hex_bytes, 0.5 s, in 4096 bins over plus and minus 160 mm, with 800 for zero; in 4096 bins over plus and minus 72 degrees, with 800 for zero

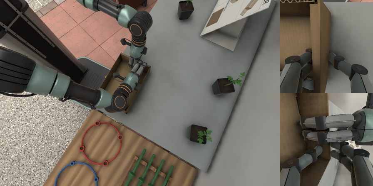R 7 621 285, 45 38 81, 19 -93 33, 16, tips 0 -17 145, 12 16 147, -12 15 147. L -23 666 323, -10 98 -20, 46 22 86, 7, tips 0 11 145, 12 -13 146, -12 -12 146. Base. Camera 684, -1 97 25, 100 1 0

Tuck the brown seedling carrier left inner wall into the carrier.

80A7918008397FF7FFF478008008008007F27F8800800800800800800800800800F84800800800800800800800800800800800800
